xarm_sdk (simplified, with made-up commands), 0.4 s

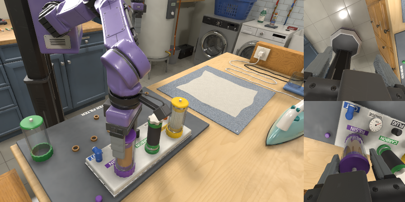R 284 -774 148, 0 0 -100, 48 88 0, 66. L 417 -75 247, 0 0 -100, 0 -100 0, 94. Base. Camera 244 -1115 509, 23 79 -56, 97 -22 8
right.set_servo_cartesian([283.6, -774.2, 147.5, -179.9, -0.1, 151.2])
right.set_gripper_position(598)
left.set_servo_cartesian([416.9, -75.1, 247.2, -180.0, 0.1, 0.1])
left.set_gripper_position(850)
base.move(0.0, 0.0, 0.0)

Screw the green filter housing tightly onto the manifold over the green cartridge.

right.set_servo_cartesian([276.5, -771.7, 204.4, -179.9, 0.0, 151.7])
left.set_servo_cartesian([416.9, -74.8, 247.2, -180.0, 0.1, 0.1])
